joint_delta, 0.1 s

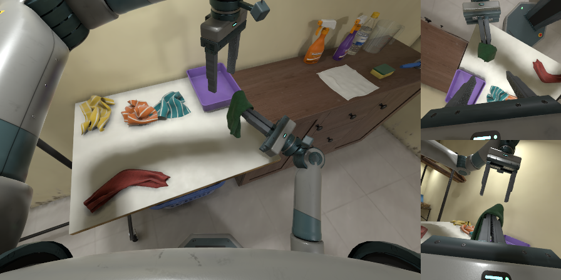R joints -3 3 8 118 99 -58 -78, 535 -101 1012, 53 79 30, 80 -59 12, 4. L joints 96 11 -81 92 96 -99 -43, 578 -35 1097, 0 -1 -100, -83 56 0, 90. Torso joints 733. Base. Head 0 56. Camera 126 -1 1446, 56 0 -83, 0 -100 0

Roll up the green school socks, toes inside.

R502492504500493494390496 B500500500 E500500
